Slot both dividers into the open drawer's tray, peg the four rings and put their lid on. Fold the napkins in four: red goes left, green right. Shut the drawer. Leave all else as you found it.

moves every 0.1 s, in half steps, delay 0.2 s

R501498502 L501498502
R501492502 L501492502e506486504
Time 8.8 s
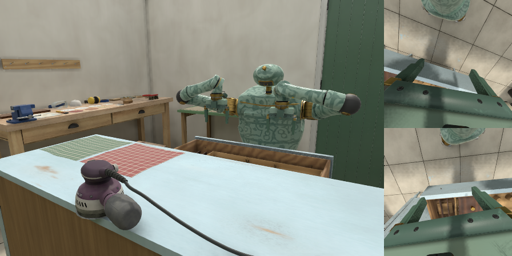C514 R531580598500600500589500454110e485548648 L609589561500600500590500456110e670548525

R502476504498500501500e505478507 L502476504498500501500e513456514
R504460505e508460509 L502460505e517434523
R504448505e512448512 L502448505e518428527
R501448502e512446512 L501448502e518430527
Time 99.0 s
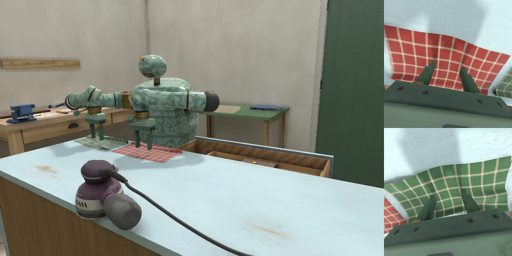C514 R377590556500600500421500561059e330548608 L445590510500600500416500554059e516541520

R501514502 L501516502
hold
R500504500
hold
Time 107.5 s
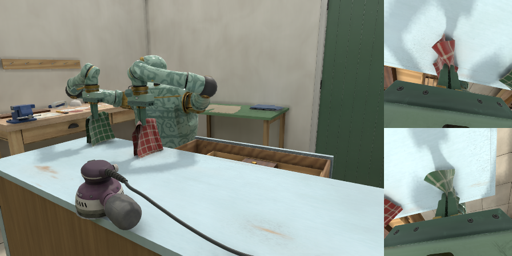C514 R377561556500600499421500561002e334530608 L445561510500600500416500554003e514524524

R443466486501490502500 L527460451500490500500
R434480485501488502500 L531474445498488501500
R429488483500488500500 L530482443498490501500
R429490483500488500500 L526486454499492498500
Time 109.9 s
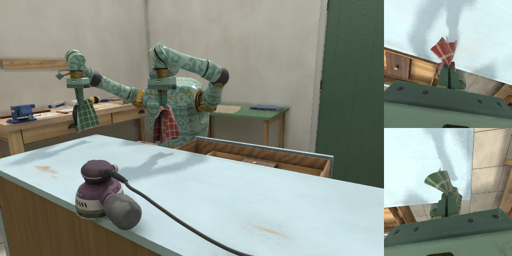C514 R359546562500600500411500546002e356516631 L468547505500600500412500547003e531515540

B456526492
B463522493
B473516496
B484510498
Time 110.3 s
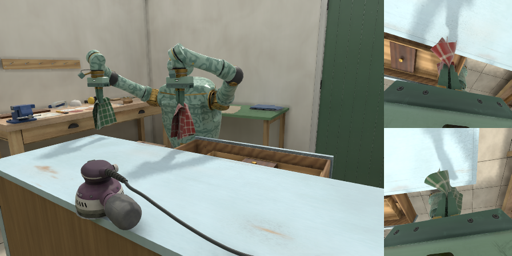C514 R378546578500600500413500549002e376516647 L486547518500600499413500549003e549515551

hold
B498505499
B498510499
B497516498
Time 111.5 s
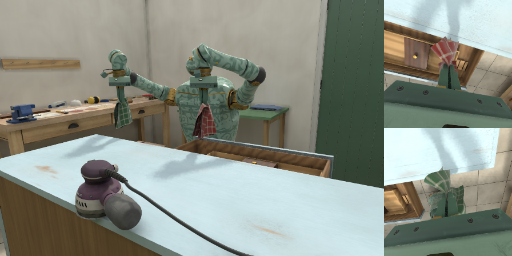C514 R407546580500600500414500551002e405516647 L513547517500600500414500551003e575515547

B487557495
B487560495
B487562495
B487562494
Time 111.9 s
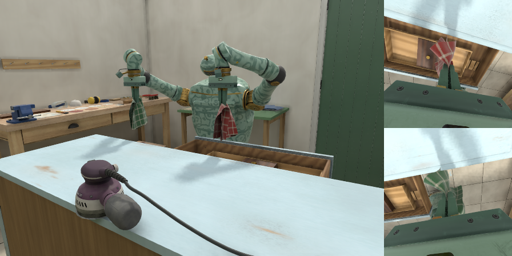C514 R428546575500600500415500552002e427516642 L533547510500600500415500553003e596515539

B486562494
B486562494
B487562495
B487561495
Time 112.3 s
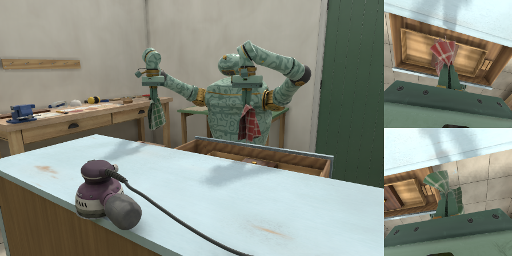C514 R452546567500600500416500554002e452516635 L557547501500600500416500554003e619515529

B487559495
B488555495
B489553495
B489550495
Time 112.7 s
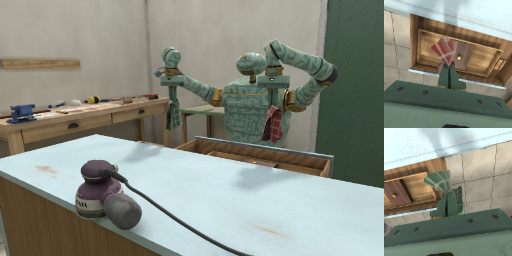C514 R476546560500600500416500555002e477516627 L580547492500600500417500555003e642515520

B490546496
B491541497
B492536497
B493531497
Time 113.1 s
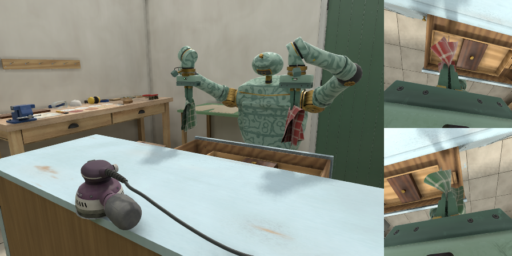C514 R495546554500600500417500556002e497516621 L598547485500600500417500556003e661515511

B494525498
B496520498
B497514499
L498498501 B498508499
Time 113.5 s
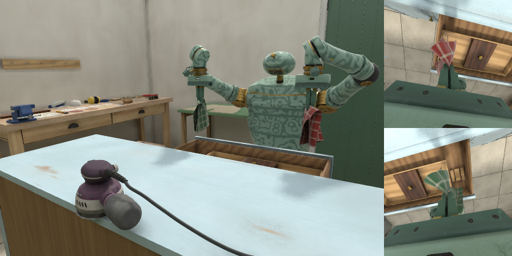C514 R508546550500600500418500557002e510516617 L610547480500600500418500557003e673515506

hold
hold
hold
hold
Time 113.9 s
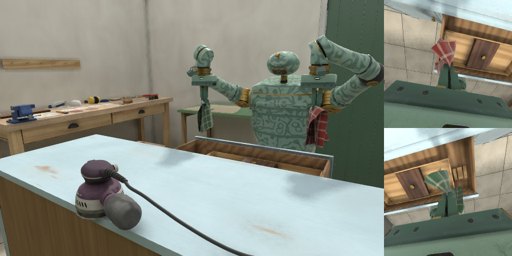C514 R511546549500600500418500557002e514516616 L613547479500600500418500557003e676515504

hold
hold
hold
hold
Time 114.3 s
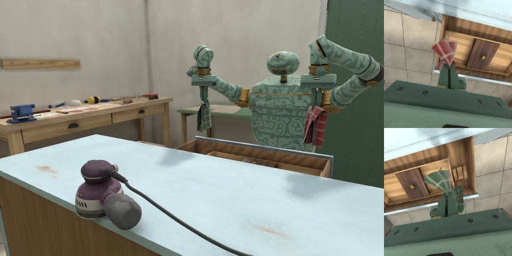C514 R511546549500600500418500557002e514516616 L613547479500600500418500557003e676515504

hold
hold
hold
hold
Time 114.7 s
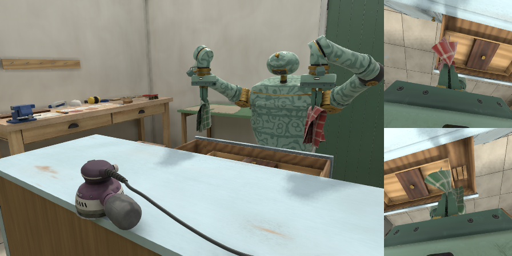C514 R511546549500600500418500557002e514516616 L613547479500600500418500557003e676515504

hold
hold
hold
hold
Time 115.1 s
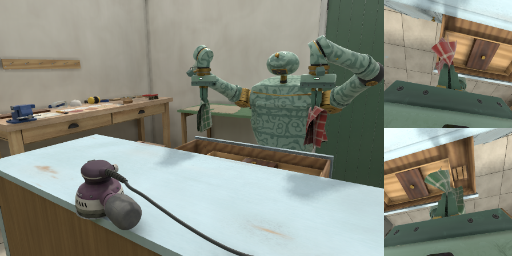C514 R511546549500600500418500557002e514516616 L612547479500600500418500557003e676515504

hold
hold
hold
hold
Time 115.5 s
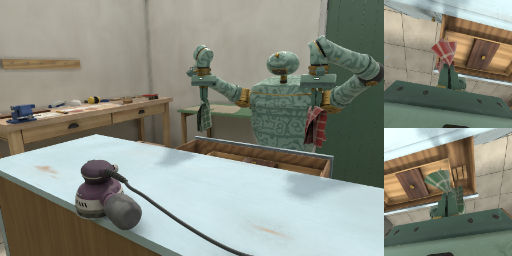C514 R511546549500600500418500557002e514516616 L612547479500600500418500557003e676515504

hold
hold
hold
hold
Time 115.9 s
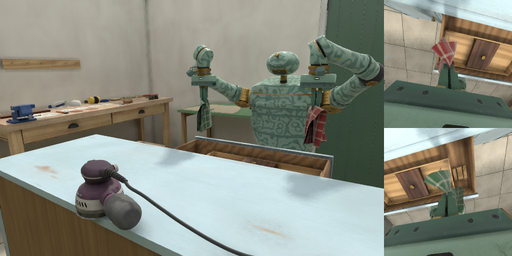C514 R511546549500600500418500557002e514516616 L613547479500600500418500557003e676515504

hold
hold
hold
hold
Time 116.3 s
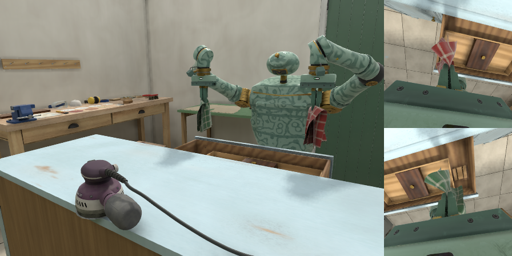C514 R511546549500600500418500557002e514516616 L613547479500600500418500557003e676515504

hold
hold
hold
R501532502 L503532501
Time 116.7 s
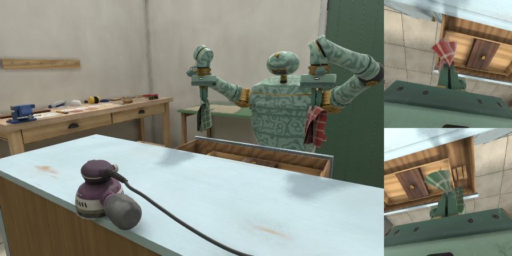C514 R511546549500600500418500557002e514516616 L612547479500600500418500557003e676515504

R502568504 L505566502
R502590504 L507590501500498500500
R502596504 L507594501
R504598505 L508596503501498502500
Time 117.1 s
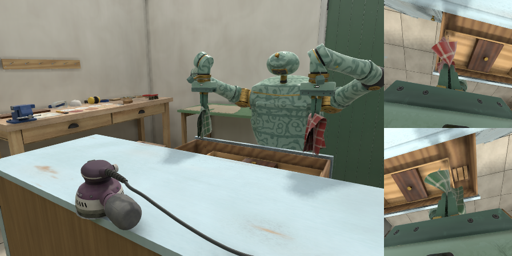C514 R511556549500600500418500557002e511521617 L613556479500600499418501557003e678519502

R504598505500498500500 L507596501
R505596502 L505598502500498500500
R511594500 L499594507
R524580490 L482578519
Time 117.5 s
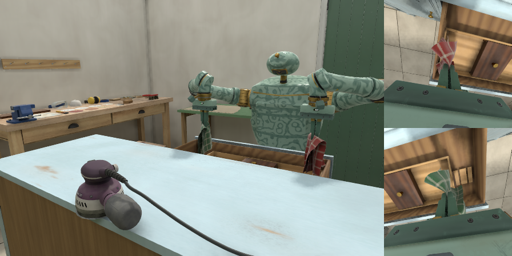C514 R512577550500600500417499556002e506534619 L614578479500600500417500556003e683532498

R539564479 L466562528501500502500
R548552470 L457552532
R551548467 L452548534
R549546468 L452548534
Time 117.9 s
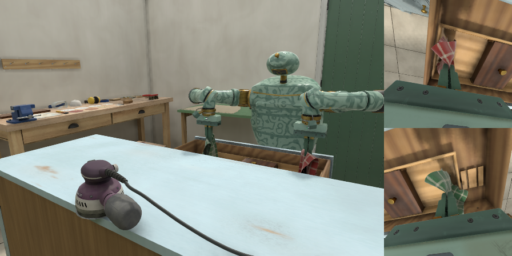C514 R518594546500600501417499556002e505544617 L609594483500600500417500556003e681542496

R548550470 L454550533
R546552471497500499500 L457552532
R543556473 L458554529
R534552478 L467552523
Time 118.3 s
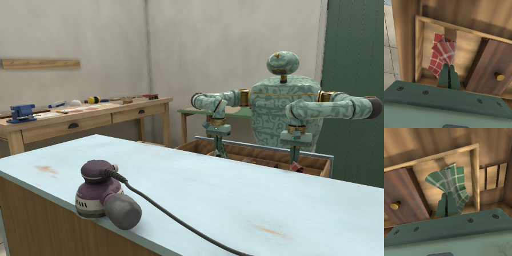C514 R528605539500600501417499556002e508550609 L599605490500600500417500556003e672548495

R528552483 L474550520
R523548488 L480548515
R519544489 L482544514
R510528493 L491528508
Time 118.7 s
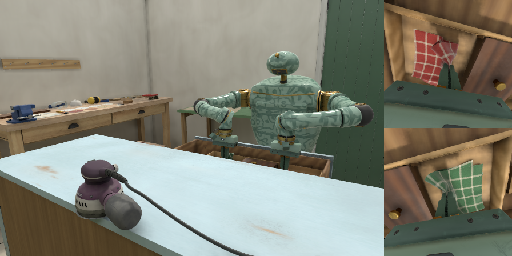C514 R535616535500600500417500556002e511558603 L592617494500600500417500556003e665555496

hold
hold
L500498500
hold
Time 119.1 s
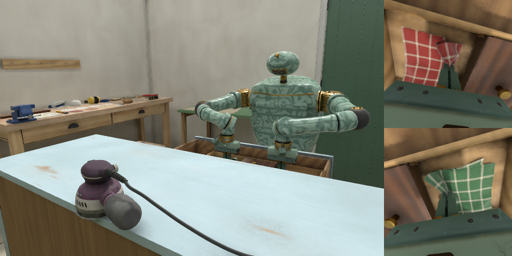C514 R536621533500600500417500556002e513562601 L590622496500600500417500556003e662559497

hold
R503498501
R503498501500500500517 L501498502500500500517
hold
hold
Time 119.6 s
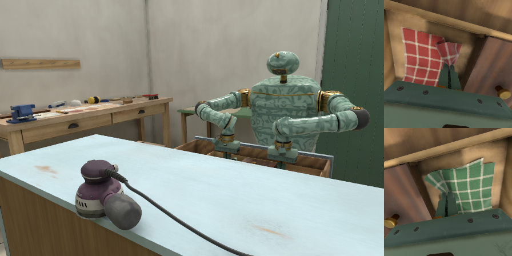C514 R537621533500600500417500556002e513562601 L590622496500600500417500556003e662559497

hold
R501496502 L501494502
R500476500 L500476500
R501454502 L503454501
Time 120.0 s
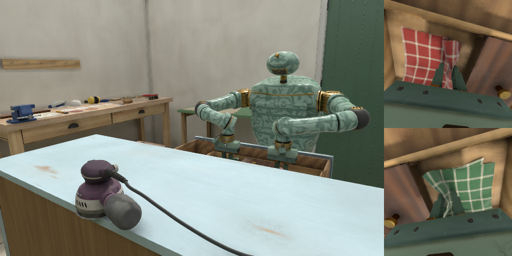C514 R537621533500600500417500556019e513562601 L590622496500600500417500556020e662559497

R503442507 L507442506
R505438515 L512438512
R510434528 L522436521
R517432538 L533434529
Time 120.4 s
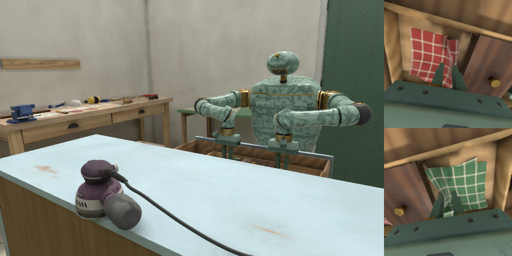C514 R537613534500600500417500556019e512557601 L591614496500600500417500556020e663554496

R517442538 L533442529
R514456531 L526454524
R507476516 L513476514
hold
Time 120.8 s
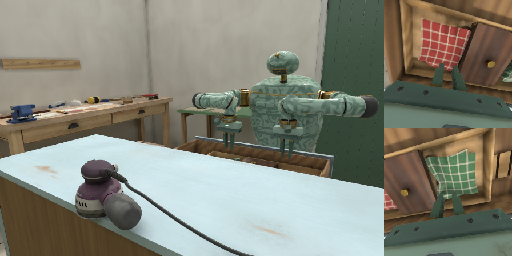C514 R540599542500600499417500556019e509550606 L597599502499600500417500556020e668547496

R501498502
hold
hold
hold
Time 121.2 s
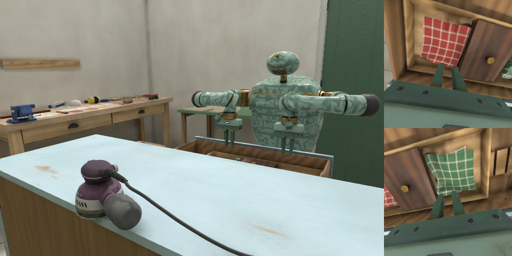C514 R541597543500600500417500556019e509548607 L597598503500600500417500556020e670545496

hold
hold
R512524501
R523550503e503540492
R528566503
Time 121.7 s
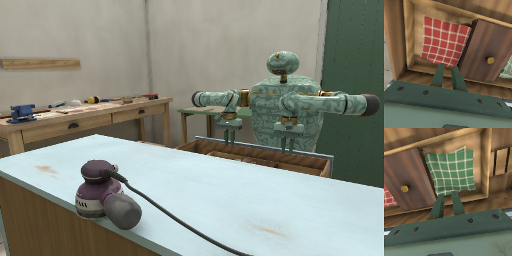C514 R541597543500600500417500556019e509548607 L597598503500600500417500556020e670545496

R526566504
R519556505
R512548503
R504542500
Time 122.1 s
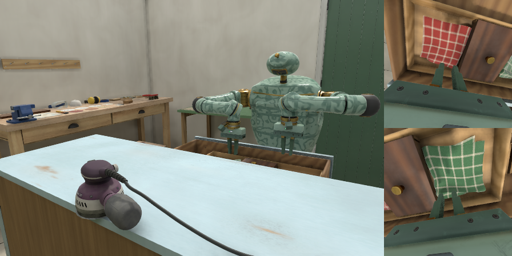C514 R545610543500600500417500556019e510557605 L597598503500600500417500556020e669545496

R503540501
R501538502
R501530502
R501496502
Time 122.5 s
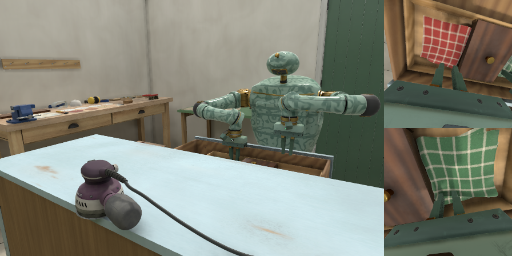C514 R547618543500600500417500556019e510562605 L597598503500600500417500556020e670545496

R500458500
R501436502
R504430505
R511426510
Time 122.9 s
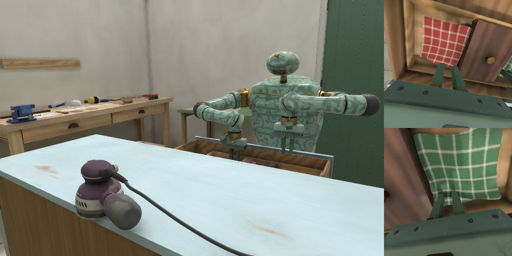C514 R547621543500600500417500556019e510562605 L597598503500600500417500556020e670545496

R515426515
R515436515
R512452512
R508474508
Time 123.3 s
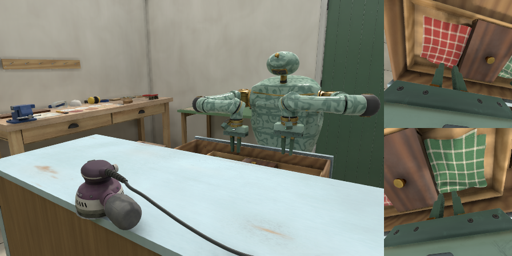C514 R549606545500600499417500556019e509554605 L597598503500600500417500556020e670545496

R503490503
hold
hold
R524496524500500500495 L525492498500500500517
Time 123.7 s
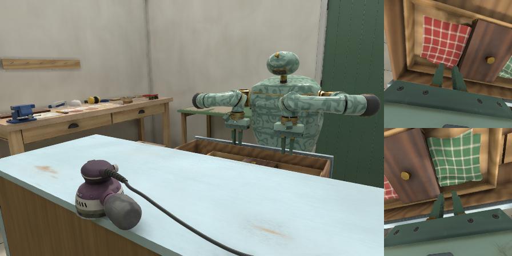C514 R551598547500600500417500556019e509550605 L597598503500600500417500556020e670545496

R548494551500500500489 L552484495500500500537
R566490567 L569480494
R570492570502500499493 L571480493500500500520
R567508569 L570482491499500498500
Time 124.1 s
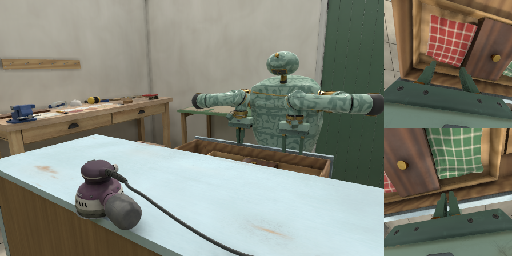C514 R555597552500600500417500556007e509550606 L603596502500600500417500556057e675544495

R560524561 L573482492499500498520
R540546541 L575480491
R520562520 L571480493500500500513
R506564504 L560484493
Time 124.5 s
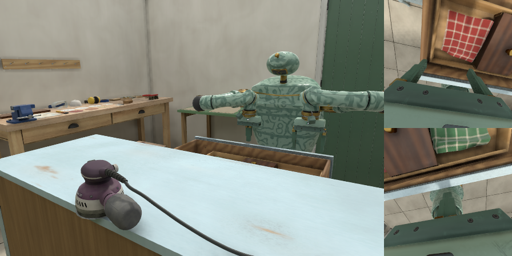C514 R570600567500600500417500556000e510553604 L620592500500600500417500556097e690543497

R500556500 L549488496
R499532498 L528492499
R500510500
hold
